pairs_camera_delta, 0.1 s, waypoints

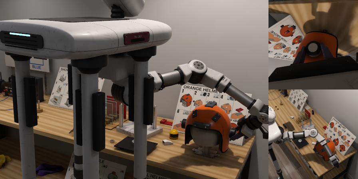R 498 217 1596, -36 48 80, -44 67 -60, 50. Base. Camera 752, 2 -97 -26

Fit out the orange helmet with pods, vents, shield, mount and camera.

position x=-13 y=-2 z=+7 rotation rx=+0.9 ry=-1.4 rz=+1.1 grip=-9 | base forward=+0 left=+0 turn_left=+0.0
